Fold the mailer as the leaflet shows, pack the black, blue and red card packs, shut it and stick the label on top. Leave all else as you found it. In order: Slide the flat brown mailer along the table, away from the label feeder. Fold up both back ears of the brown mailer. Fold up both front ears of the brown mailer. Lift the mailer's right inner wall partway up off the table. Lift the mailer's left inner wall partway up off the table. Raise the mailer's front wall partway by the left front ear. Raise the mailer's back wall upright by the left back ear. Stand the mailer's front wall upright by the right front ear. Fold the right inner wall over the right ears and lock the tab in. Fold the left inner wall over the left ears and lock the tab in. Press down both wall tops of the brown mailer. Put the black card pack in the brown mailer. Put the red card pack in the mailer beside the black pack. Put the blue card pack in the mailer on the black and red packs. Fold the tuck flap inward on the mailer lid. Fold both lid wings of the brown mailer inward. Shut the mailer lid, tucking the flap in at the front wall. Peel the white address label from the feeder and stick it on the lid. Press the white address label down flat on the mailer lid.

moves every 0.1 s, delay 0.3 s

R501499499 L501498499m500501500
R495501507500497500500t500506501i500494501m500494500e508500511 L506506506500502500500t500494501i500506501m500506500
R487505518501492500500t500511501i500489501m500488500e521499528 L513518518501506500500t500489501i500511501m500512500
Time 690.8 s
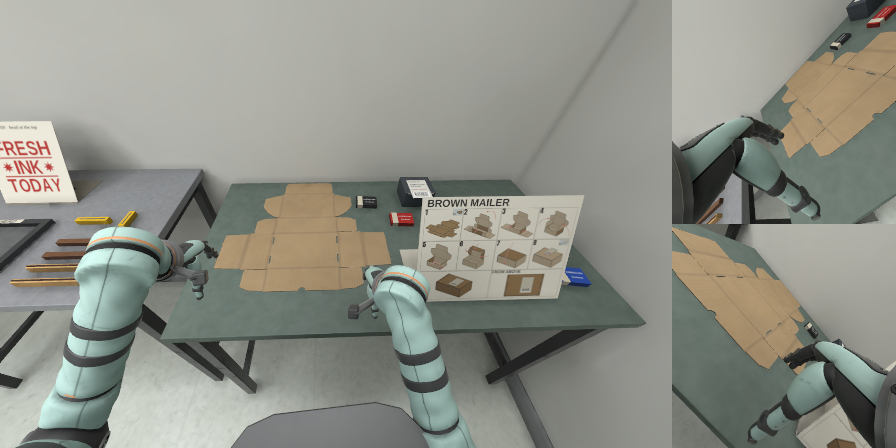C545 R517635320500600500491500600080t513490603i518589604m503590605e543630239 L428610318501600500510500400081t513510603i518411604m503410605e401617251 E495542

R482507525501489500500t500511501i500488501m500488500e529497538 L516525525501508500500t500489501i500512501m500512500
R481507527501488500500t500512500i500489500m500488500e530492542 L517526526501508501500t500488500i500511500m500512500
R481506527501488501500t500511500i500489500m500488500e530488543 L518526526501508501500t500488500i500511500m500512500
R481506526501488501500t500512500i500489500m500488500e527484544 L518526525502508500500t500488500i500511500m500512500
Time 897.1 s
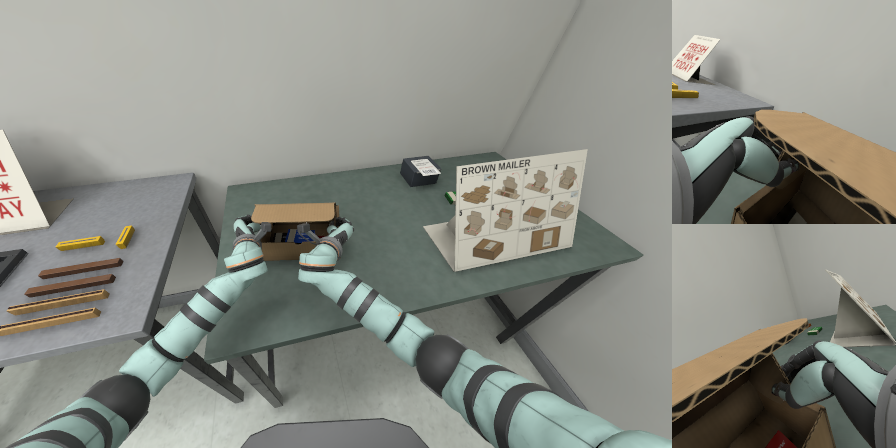C545 R495624370471542586593490536000t512536603i518548605m504546604e541614276 L441623372534542584590511458000t515467603i517455605m502458605e411617262 E498539

hold
hold
Rt501527484i499477489m500496498 Lt499475487i499520489m498511494
Rt500513494i499489496m500498499 Lt497487495i500510496m499505498
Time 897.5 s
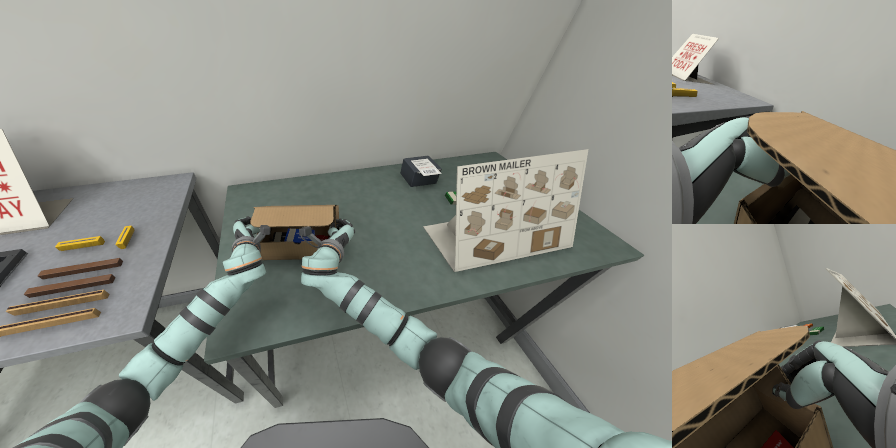C545 R495624370470541586592489537000t511536603i517548605m504547604e542614275 L441624371534542584590512457000t517467603i517455605m506456606e411617260 E498539

Rt501500500i501500500m500501500 Lt500501500i501500500m501500500
Rt501499500i501501500 Lt500501500i500499500m503498500
Rt500499500i501501500m500502500 Lt500501500i499499500m501497500
R499499500t500498500i500501500m500503500 Lt499502500i499499500m501497500
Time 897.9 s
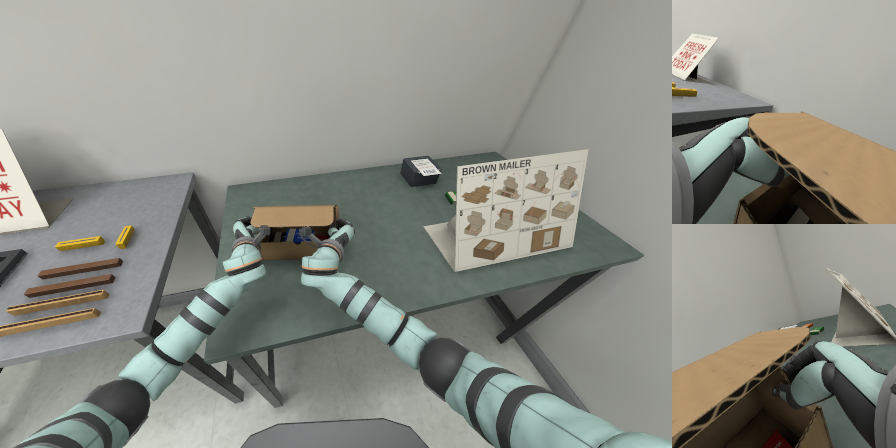C545 R495624370470541586592489537000t510536603i517548606m504547604e542614275 L441624371535542584589512457000t517467603i517455605m503457606e411617260 E498539

Rt499496500i500503499m500504500 Lt499504500i499497499m501496500
Rt500488501i499508499m500510501 Lt498511501i500490499m500485500
Rt501487501i499510499m500509501 Lt497516501i500483498m499480499
Ri499509499 Lt497519501i500477498m498482499
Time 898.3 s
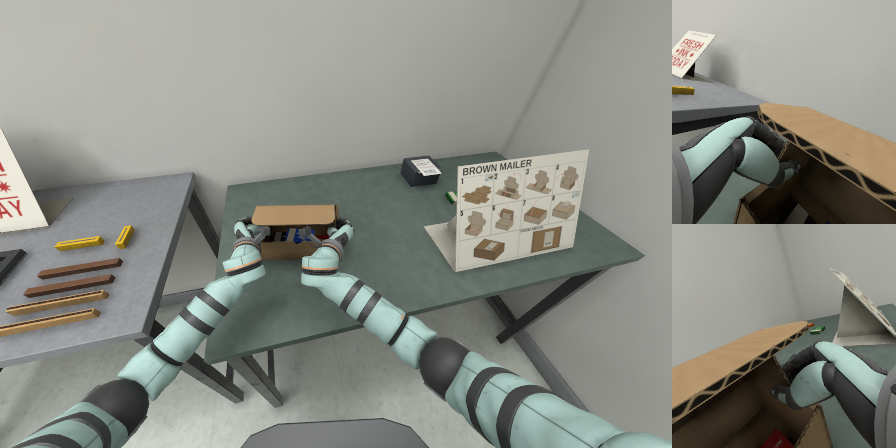C545 R495624369469541586592489538005t511533603i518552606m504549604e542614275 L442625371536542583589511455005t517469603i518451606m506453606e411617260 E498539

Ri500505499m500503500 Lt497518500i500482500m499484499
Rt501497500i501500500 Lt498511500i500491501m498491500
Ri501497501m500501500
hold
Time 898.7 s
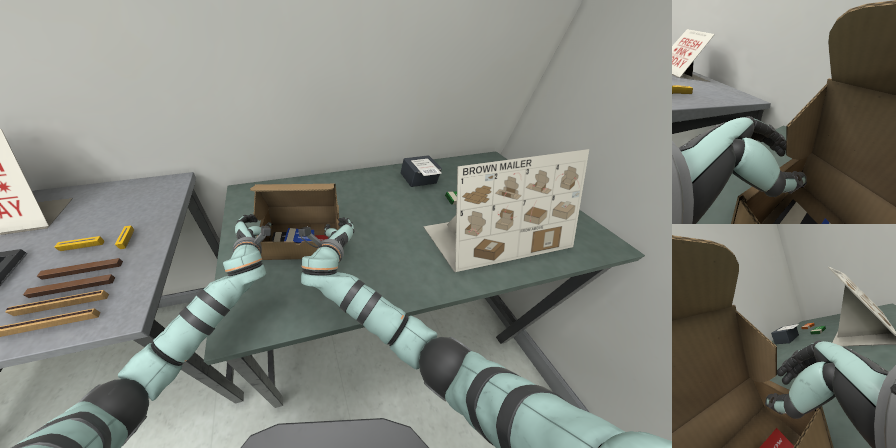C545 R494625369469541586592489539027t512521604i517562605m504559605e542614275 L442625371537542583588511455041t514486604i517432604m505434605e411617260 E498539

hold
R505497490500499499500 L496496491
R509494478500498499500 L490493479500501500500
R504494475500494496500 L481488476500507500500
